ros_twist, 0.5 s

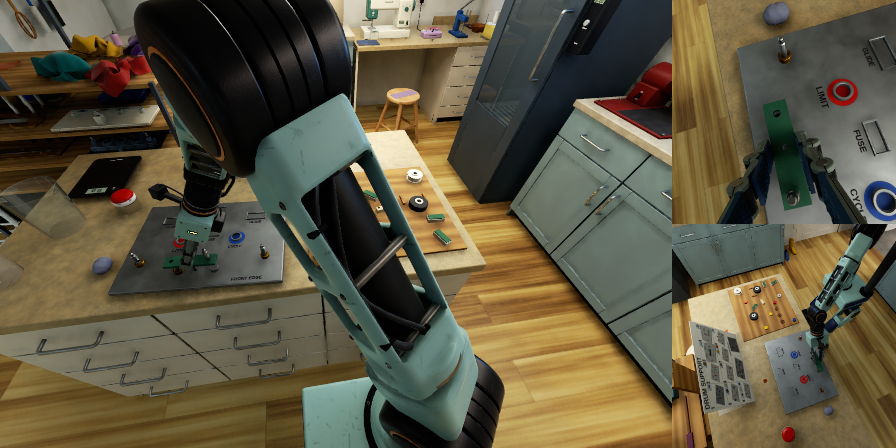R 421 415 79, 2 47 -88, 100 -6 0, 29. Base. Camera -2 123 611, 66 -10 -74, -15 -99 0

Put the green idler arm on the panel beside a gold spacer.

twist: {linear: {x: 0.000, y: 0.000, z: -0.023}, angular: {x: 0.00, y: 0.00, z: -0.02}}
gripper: {position: 0.021}
cmd_vel: {linear: {x: 0.000, y: 0.000}, angular: {z: 0.000}}
